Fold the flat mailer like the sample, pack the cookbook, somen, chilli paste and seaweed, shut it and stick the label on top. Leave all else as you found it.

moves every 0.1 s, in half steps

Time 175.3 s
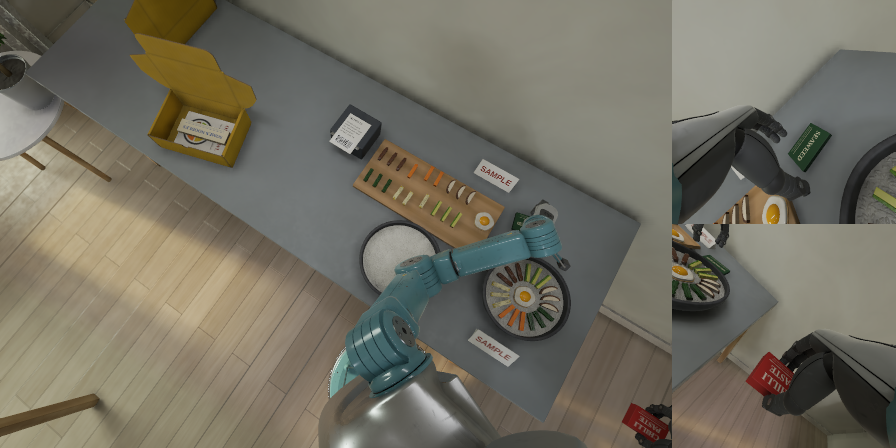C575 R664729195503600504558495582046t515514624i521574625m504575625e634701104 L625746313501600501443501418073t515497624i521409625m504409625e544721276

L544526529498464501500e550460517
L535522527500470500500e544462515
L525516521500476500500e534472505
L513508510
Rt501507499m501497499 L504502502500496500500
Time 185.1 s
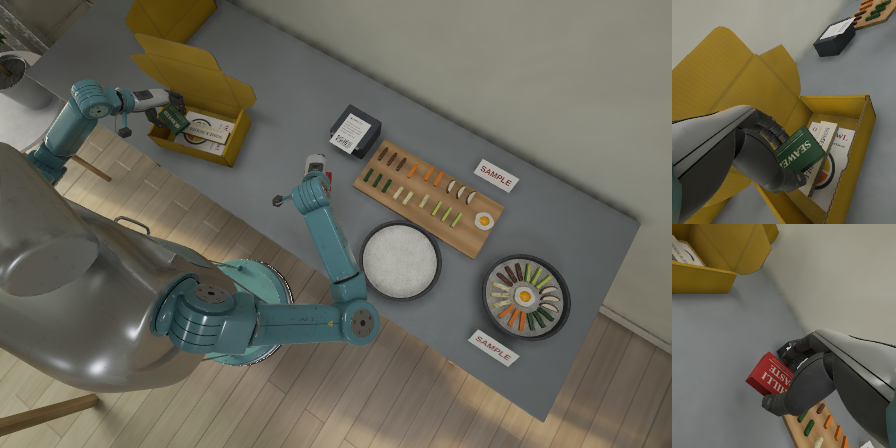C575 R476729346500600505505495600046t516514624i521574625m505575625e502701250 L369729396504600504427505432051t515487625i521421626m504421625e297715346

B496560526
B496555525
B497549522
B498541518
B498533515
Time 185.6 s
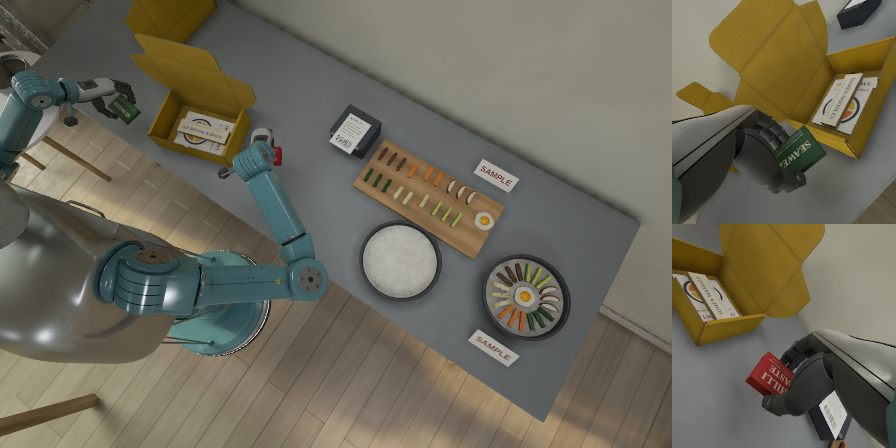C575 R443729364500600505497495600046t516514624i521574625m505575625e476701272 L333730404504600504433505426051t515487625i521421626m504421625e263715349

B498525511
B499516507
hold
hold
hold
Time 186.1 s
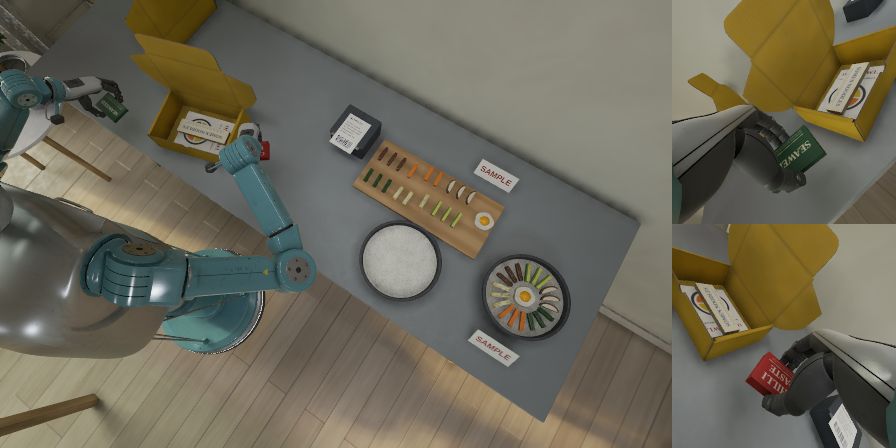C575 R437729367500600505495495600046t516514624i521574625m505575625e469701277 L326729406503600504434505425051t515487625i521421626m504421625e254715349

hold
hold
hold
hold
R476500518500506500500
